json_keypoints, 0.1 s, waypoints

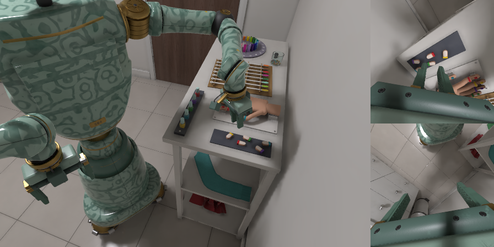R 380 -154 940, 0 0 -100, 0 100 0, 110. L 463 389 926, 14 16 -98, -97 20 -10, 25. Base. Camera 800 -73 1486, -56 40 -72, 59 81 0
{"right": {"points": [380.0, -154.3, 1059.9, 379.9, -219.2, 939.9, 379.9, -89.2, 939.9]}, "left": {"points": [446.9, 369.7, 1043.6, 441.4, 393.7, 924.0, 485.1, 384.7, 928.6]}, "base": [0.0, 0.0, 0.000]}

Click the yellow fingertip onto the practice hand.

{"right": {"points": [380.5, -153.8, 1059.2, 380.5, -218.9, 939.2, 380.4, -88.9, 939.1]}, "left": {"points": [435.7, 402.4, 1044.6, 414.6, 402.8, 924.3, 459.3, 407.5, 924.9]}}
